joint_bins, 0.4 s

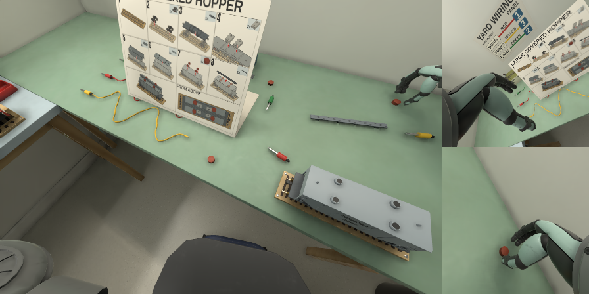R joints 70 77 -46 75 97 -63 28, 678 -422 831, 1 0 -100, 100 10 1, 33, tips 13 17 105, 18 62 105, 3 62 105. L joints 54 107 11 93 145 -120 56, 455 432 1148, 0 0 -100, -100 10 0, 72, tips 13 3 104, 17 -82 105, 3 -82 105. Torso joints 118. Base. Camera 228 16 1200, 47 14 -87, 18 -98 -6

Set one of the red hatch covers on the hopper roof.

122 125 127 128 123 136 127 104 128 128 128 128 128 128 128 128 128 128 128 128 128 128 128 128 230 128 128 128 128 128 128 128 128 128 128 128 128 128
